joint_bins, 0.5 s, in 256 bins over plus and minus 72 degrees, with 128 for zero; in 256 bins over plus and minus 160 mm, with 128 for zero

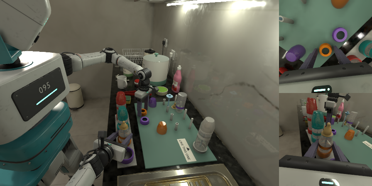R joints 86 26 -127 115 -49 -20 -54, 378 120 57, 21 91 -37, 97 -23 -1, 54. L joints 82 66 -92 101 -95 82 10, 445 358 25, 0 0 -100, -43 -90 0, 70. Torso joints 384. Base. Camera 498 -359 589, -9 86 -51, 99 12 3

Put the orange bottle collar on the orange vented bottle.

128 128 128 128 128 128 128 88 128 128 128 128 128 128 128 93 128 128 128 128
